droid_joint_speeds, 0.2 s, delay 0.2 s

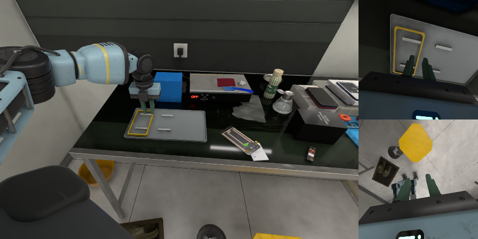R joints 116 59 -70 123 97 -104 65, 421 -267 193, 0 1 -100, -1 -100 -1, 38. L joints 126 53 -110 67 100 -77 42, 597 459 64, 0 -1 -100, 48 -88 1, 22. Torso joints 355. Base. Camera 202 46 504, 63 41 -66, 55 -84 0

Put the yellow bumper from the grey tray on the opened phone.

[0.00, 0.00, 0.00, 0.00, 0.00, 0.00, -0.01, 0.65, -0.13, -0.03, 0.01, -0.04, -0.03, 0.11, 0.00, 0.80, 0.000, 0.000, 0.000, 0.00]
